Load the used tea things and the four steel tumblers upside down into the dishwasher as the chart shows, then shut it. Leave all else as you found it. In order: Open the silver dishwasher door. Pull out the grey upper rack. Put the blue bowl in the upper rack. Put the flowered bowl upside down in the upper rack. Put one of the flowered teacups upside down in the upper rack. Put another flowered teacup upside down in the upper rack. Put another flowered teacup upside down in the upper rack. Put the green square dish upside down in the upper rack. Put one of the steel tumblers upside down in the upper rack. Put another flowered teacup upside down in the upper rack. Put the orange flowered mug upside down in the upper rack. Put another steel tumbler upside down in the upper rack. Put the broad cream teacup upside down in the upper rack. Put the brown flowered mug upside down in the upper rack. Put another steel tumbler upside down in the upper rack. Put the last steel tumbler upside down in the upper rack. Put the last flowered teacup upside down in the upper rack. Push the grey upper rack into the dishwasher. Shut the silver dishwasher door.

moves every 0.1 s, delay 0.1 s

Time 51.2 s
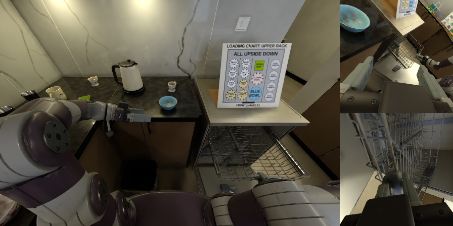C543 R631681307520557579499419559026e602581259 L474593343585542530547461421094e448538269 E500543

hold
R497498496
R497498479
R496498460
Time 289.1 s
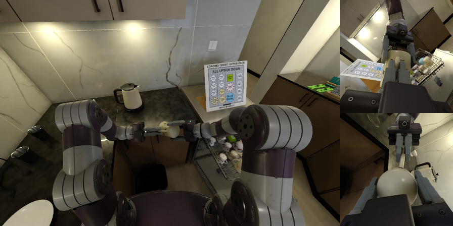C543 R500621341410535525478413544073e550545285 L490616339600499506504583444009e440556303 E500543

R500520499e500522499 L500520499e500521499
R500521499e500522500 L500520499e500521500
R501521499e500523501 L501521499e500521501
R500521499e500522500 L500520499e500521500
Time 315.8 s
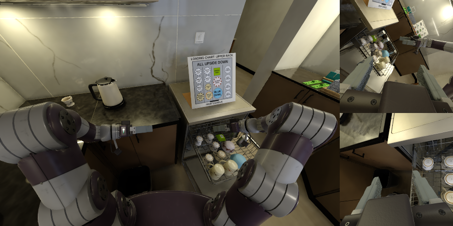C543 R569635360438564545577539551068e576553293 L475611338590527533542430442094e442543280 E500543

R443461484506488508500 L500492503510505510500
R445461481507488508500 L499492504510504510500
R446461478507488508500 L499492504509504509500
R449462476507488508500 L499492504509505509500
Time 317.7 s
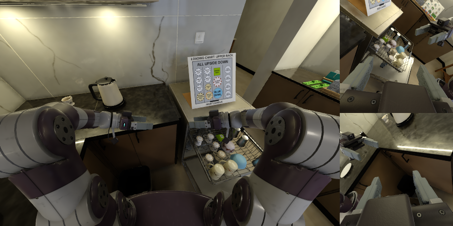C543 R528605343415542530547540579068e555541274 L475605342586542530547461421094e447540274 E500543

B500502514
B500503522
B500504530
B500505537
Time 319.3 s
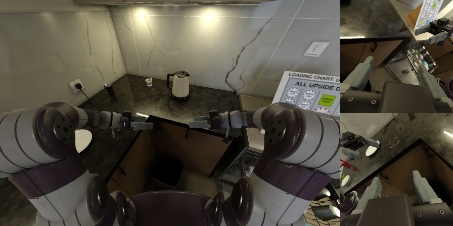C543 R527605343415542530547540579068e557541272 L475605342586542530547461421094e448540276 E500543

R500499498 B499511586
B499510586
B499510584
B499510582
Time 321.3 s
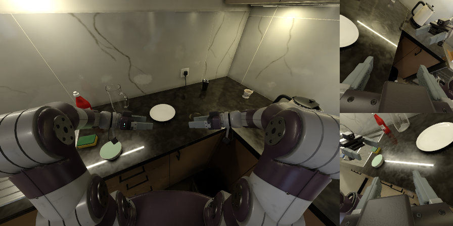C543 R528605343415542530547539579068e556541275 L475605343586542530547461421094e447540275 E500543

B524482552
B530479563
B533477570
B534477573
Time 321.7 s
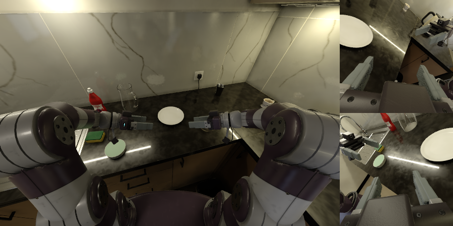C543 R527605343415542530547539579068e555541275 L475605343586542530547461421094e447540275 E500543

B533478570
B531479565
B526482556
B520486544
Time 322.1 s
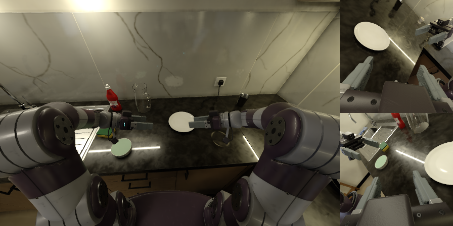C543 R527605343415542530547540579068e555541271 L475605342586542530547460421094e446540274 E500543

B512491528
B505496512
hold
hold
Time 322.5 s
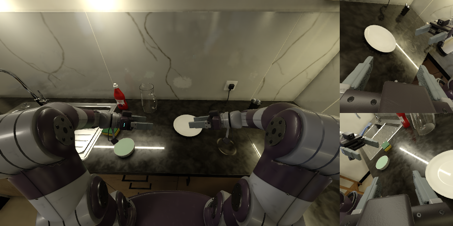C543 R527605342415542530547540579068e555540273 L475605342586542530547461421094e446540273 E500543

hold
hold
hold
hold
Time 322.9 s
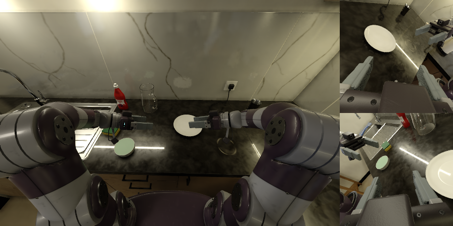C543 R527605343415542530547540579068e555541274 L475605342586542530547461421094e447540274 E500543

hold
B502497498
B506490494
B509485491
B508487492
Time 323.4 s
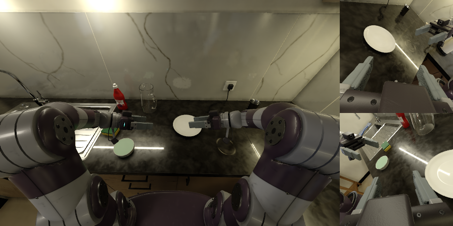C543 R528605343415543530548539579068e557541275 L476605343586542530547461421094e448540275 E500543

hold
hold
hold
hold
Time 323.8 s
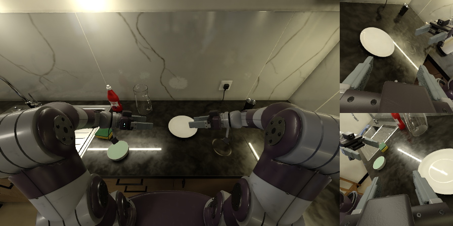C543 R527605343414542530547540579068e554541273 L475605342585542530547461421094e445540273 E500543

hold
hold
hold
hold
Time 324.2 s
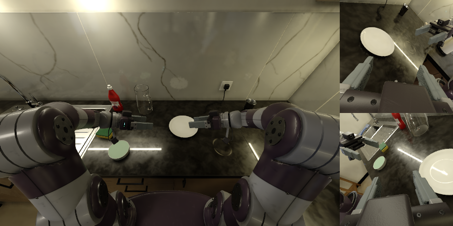C543 R527605343415542530547540579068e555541274 L475605342586542530547461421094e446540274 E500543

R508503510509500495500
R518506523519501490503
R526509531524501486500
R529510532525501484503
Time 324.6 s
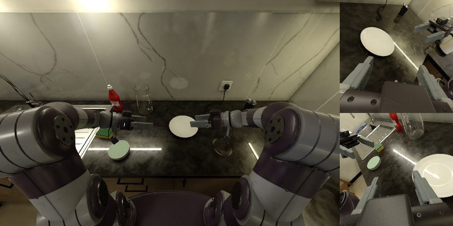C543 R531606348417544536550526583071e557541276 L475605342586542530547461421094e447540274 E500543

R531510532526501482500
R532509531525501481504
R533509529524501480500
R535509529524501479504
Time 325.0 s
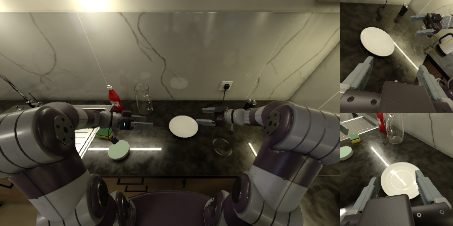C543 R542610359427546550551489585078e560544281 L475605342586542530547461421094e447540274 E500543

R536509527522501478500
R537509527521501477504
R538509525520501476500
R539509523520501475504
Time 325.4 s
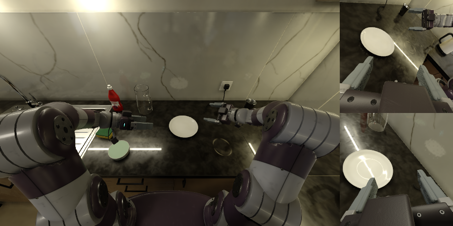C543 R556614372441547566541448575086e564547286 L475605342586542530547461421094e446540274 E500543

R539509522518501475500
R541508521517502474503
R542508519516502473500
R541508517515502472500
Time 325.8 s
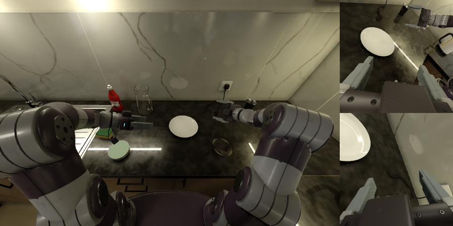C543 R574618383459545580513417553093e569551290 L475605342586542530547461421094e446540274 E500543

R542508516514502472500
R542508515513502472500
R543507513511502471500
R543507511510503470500
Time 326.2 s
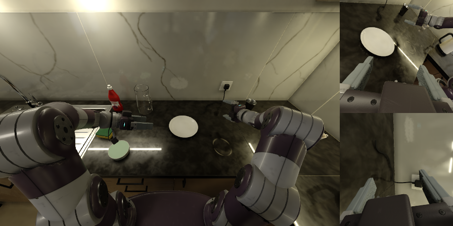C543 R592622390477540589479409535093e574557294 L475605342586542530547461421094e446540274 E500543

R543506510509503470500
R543507508508504470500
R543507506508504469500
R542507505506504469500
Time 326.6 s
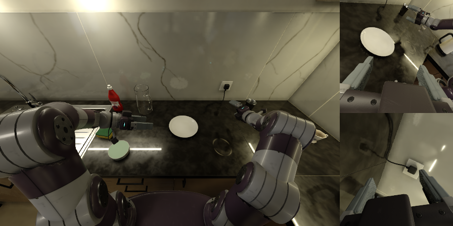C543 R610625395496534594443422525093e579564297 L475605342586542530547461421094e446540274 E500543

R542506503505505469500
R542506502504505469500
R541506500503506470500
R540506499503507470500
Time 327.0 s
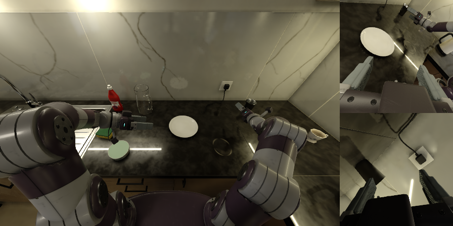C543 R627628398514524596415452524093e583574299 L475605342586542530547461421094e446540274 E500543

R539505498502507470500
R537505501501507472500
R533505515500506480500
R526504528500504488500
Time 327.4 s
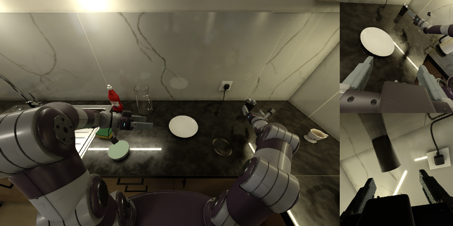C543 R644631398530512595405490531093e588585301 L475605342586542530547461421094e446540274 E500543

R514502522
R504500507
hold
hold
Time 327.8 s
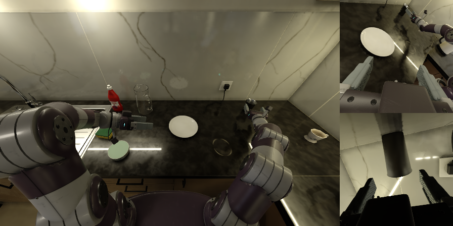C543 R651633406534509594406500534093e591593306 L475605342585542530547461421094e446540273 E500543

hold
hold
R499499500
hold
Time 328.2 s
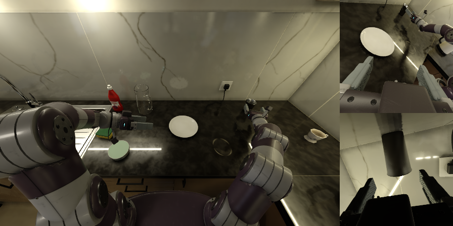C543 R651633406534509594406500534093e591593307 L475605342586542530547461421094e446540274 E500543

R499498500
hold
hold
hold
R501502513
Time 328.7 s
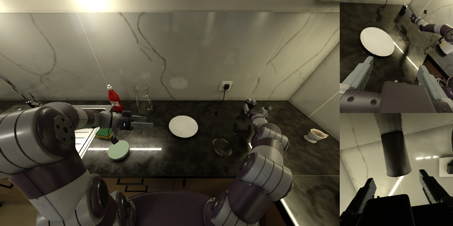C543 R651633407534509594406500534093e591593307 L475605342586542530547461421094e446540274 E500543

R504505528
R507505534500500499500
R509503530
R508500523
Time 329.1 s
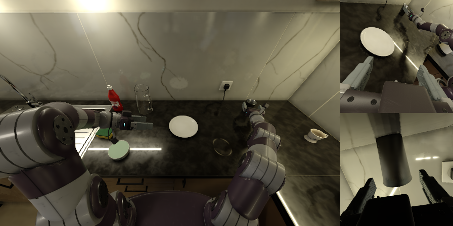C543 R652635416534509594406500534093e593601313 L475605342586542530547461421094e446540274 E500543

R506499516
R503498508
R501498502
hold
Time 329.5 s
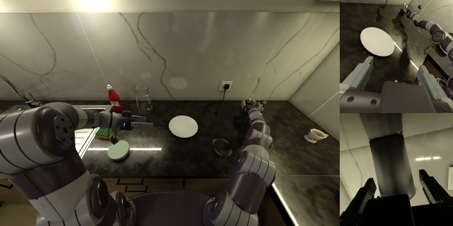C543 R655635424534509594406500534093e595609317 L475605342585542530547461421094e446540274 E500543

R499498499501500500460
R499498499501500500460
R499498499500500500460
R499498499500500500490
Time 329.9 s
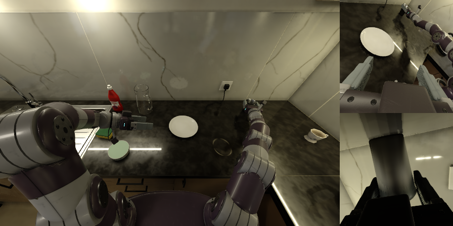C543 R655635424534508594406500534070e595610317 L475605342586542530547461421094e446540274 E500543

R499498499500500500490
R499498499500500499490
hold
hold
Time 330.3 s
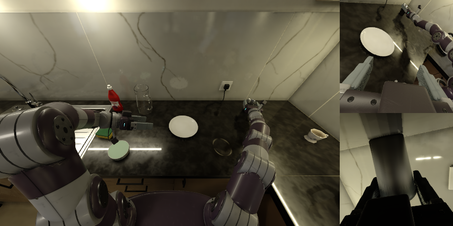C543 R655635424534509594406500534070e595610317 L475605342586542530547461421094e446540274 E500543

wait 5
R499497499
hold
hold
hold
R490493488 L502498501498500501500
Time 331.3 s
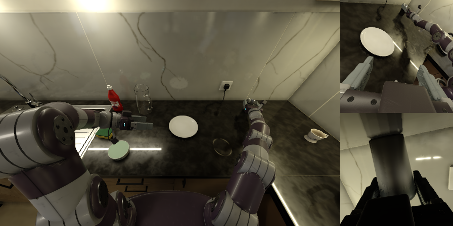C543 R655635424534509594406501534070e595609317 L475605342586542530547461421094e446540274 E500543

R481488477 L505497504496499502500
R475484469 L505497504494499502500
R472483466 L506496504494499502500
R469481463 L506497505494498503500
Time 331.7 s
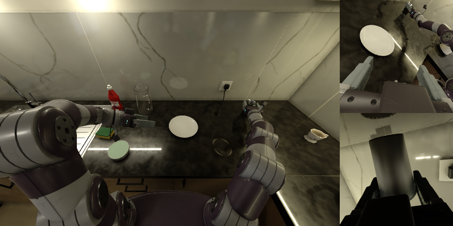C543 R649631416535508593406501535070e590599312 L477604344584546528549457424094e447540274 E500543

R466480463 L507497505494498503500
R456481469498495501500 L507496503494499503500
R446483480495490501500 L507496503494499503500
R437487493492486501500 L507496504494499503500
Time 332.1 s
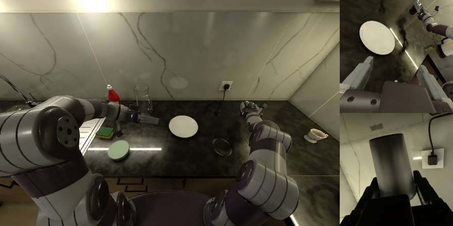C543 R635624402533509594406501533070e581582300 L481603346582552525552453429094e449539274 E500543

R433491504490483502500 L507497503495498504500
R430493507490480501500 L508497503495498504500
R431493503490479501500 L508496502494499504500
R430492498491479501500 L508496501494499504500
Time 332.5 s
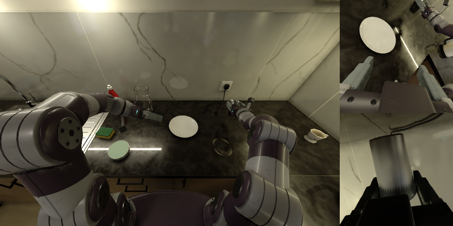C543 R605620401508523597400502508070e571570295 L485602348578559522557449435094e450539274 E500543

R429492495491479501500 L508496501495499504500
R429492491491478501500 L508497501495499503500
R431493487491478501500 L508497500495499504500
R432493482492478500500 L508496500495499504500
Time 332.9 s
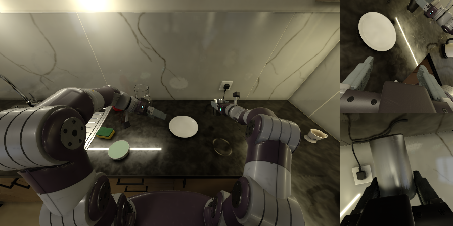C543 R576617399480535591402500479070e564562292 L488601349574565518561447440094e452539275 E500543

R432492477492478500500 L508496500495499504500
R434491473492478501500 L508497499495498504500
R436492470492477502500 L508497499495499505500
R438492466493477502500 L508496499495499505500
